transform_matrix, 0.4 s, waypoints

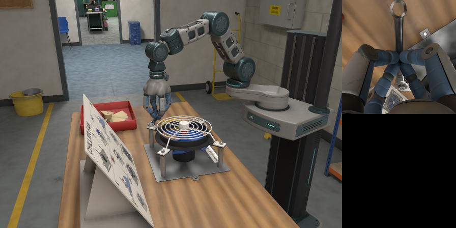R 591 -160 118, 1 -1 -100, 18 98 -1, 9, tips 0 -12 155, 14 0 155, 0 16 156, -11 0 157. Base. Camera 1181 837 597, -51 -77 -38, -83 55 -1
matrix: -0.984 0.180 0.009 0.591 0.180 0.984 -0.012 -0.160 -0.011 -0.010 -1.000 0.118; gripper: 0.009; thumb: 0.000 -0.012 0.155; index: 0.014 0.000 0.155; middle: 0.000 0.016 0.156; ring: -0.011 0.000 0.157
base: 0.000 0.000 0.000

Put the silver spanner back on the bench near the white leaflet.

matrix: -1.000 0.023 0.003 0.590 0.023 1.000 0.001 -0.178 -0.003 0.001 -1.000 0.120; gripper: 0.000; thumb: 0.000 0.000 0.148; index: -0.005 0.000 0.142; middle: 0.000 -0.007 0.142; ring: 0.014 0.000 0.140
